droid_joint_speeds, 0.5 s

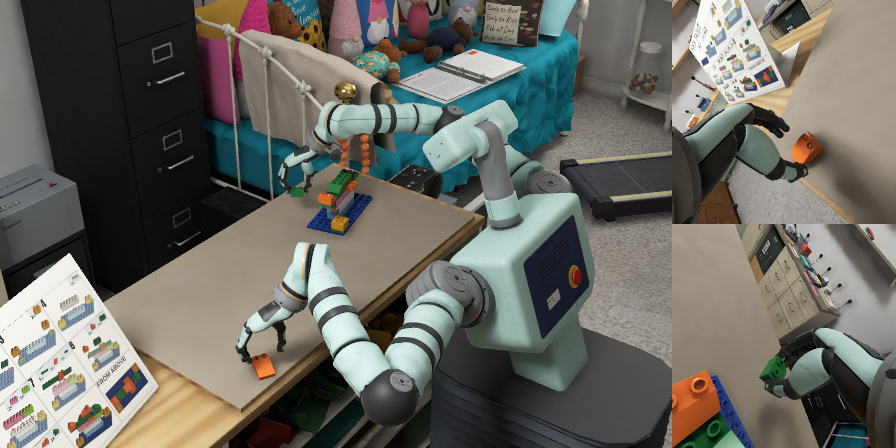R joints 123 42 -75 73 109 -77 50, 671 19 93, 0 0 -100, 82 57 0, 28, tips 13 19 104, 20 59 105, 6 59 105. L joints 142 140 -99 139 119 -133 129, 362 489 59, -1 0 -100, -48 -88 0, 50, tips 12 -8 104, 20 -71 105, 5 -71 105. Torso joints 85. Base. Camera -489 1369 1092, 52 -67 -53, -79 -61 -1

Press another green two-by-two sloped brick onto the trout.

[0.20, 0.56, -0.07, 0.55, 0.15, -0.31, 0.59, 0.85, 0.002, 0.006, -0.002, -0.001, -0.003, -0.002, -0.002, -0.003, -0.002, 0.00, 0.00, 0.00, 0.00, 0.00, 0.00, 0.00, 0.37, 0.000, 0.000, 0.000, 0.000, 0.000, 0.000, 0.000, 0.000, 0.000, 0.000, 0.000, 0.000, 0.000]
